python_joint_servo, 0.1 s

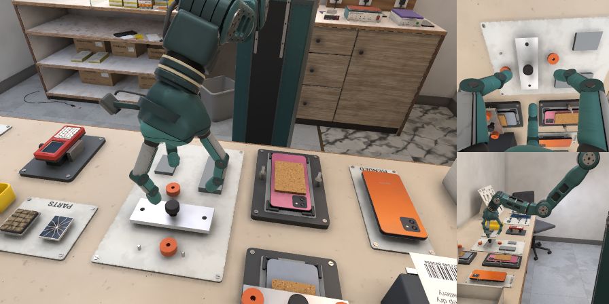R joints -12 30 76 -18 -70 -152, 601 73 893, -1 0 -100, -96 28 1, 81, tips 0 -48 152, 42 25 153, -42 24 152. Torso joints 730. Base. Camera 891 276 1208, -74 -31 -60, -41 91 3
arm.servo_j([-0.201, 0.527, 1.320, -0.320, -1.230, -2.647])
arm.gripper.move(0.081)
arm.move_thumb(0.000, -0.048, 0.152)
arm.move_index(0.042, 0.025, 0.153)
arm.move_middle(-0.042, 0.024, 0.152)
torso.move(0.730)
base.move(0.000, 0.000, 0.000)

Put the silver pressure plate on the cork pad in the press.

arm.servo_j([-0.174, 0.551, 1.275, -0.292, -1.185, -2.698])
arm.move_thumb(0.000, -0.049, 0.152)
arm.move_index(0.043, 0.025, 0.153)
arm.move_middle(-0.043, 0.025, 0.153)
